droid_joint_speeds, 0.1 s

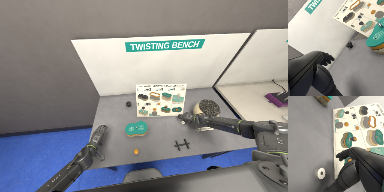R joints 42 61 -94 73 -8 5 51, 464 -392 58, 23 -21 -95, 66 75 0, 81, tips 13 -12 103, 20 91 104, 5 91 105, -9 35 62, -18 33 61. L joints -21 45 -28 112 -37 -27 67, 392 237 121, 42 4 -91, -88 27 -39, 81, tips 12 18 100, 18 -96 101, 3 -96 101, -10 -98 98, -23 -92 83. Torso joints 928. Base. Head -7 49. Camera 130 -10 795, 65 -8 -75, -12 -99 0

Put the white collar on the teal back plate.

[0.00, 0.00, 0.00, 0.00, 0.00, 0.00, 0.00, 0.00, 0.000, 0.000, 0.000, 0.000, 0.000, 0.000, 0.000, 0.000, 0.000, 0.000, 0.000, 0.000, 0.000, 0.000, 0.000, 0.00, 0.00, 0.00, 0.00, 0.00, 0.00, 0.00, 0.00, 0.000, 0.000, 0.000, 0.000, 0.000, 0.000, 0.000, 0.000, 0.000, 0.000, 0.000, 0.000, 0.000, 0.000, 0.000, 0.000, 0.000, 0.000, 0.00, 0.00, 0.00]
